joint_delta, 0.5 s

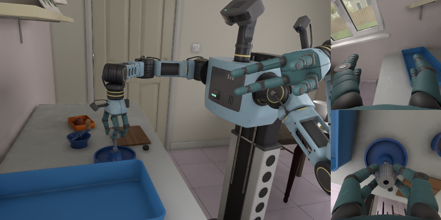R joints 89 21 -85 76 88 -94 132, 536 -74 122, 0 0 -100, 22 -98 0, 28, tips 19 -22 130, 19 23 131, -19 23 131, -19 -23 130. L joints 9 53 56 134 -110 88 -94, 414 439 423, 97 0 -22, -6 -96 -26, 112, tips 19 66 131, 19 -66 131, -19 -66 131, -19 66 131. Torso joints 696. Base. Camera 757 735 495, -44 -84 -31, -89 44 7

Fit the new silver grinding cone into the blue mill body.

R487500495502491512501485t500526488i501459476m500460477r501540477 L500499501500500500500500 B500500500
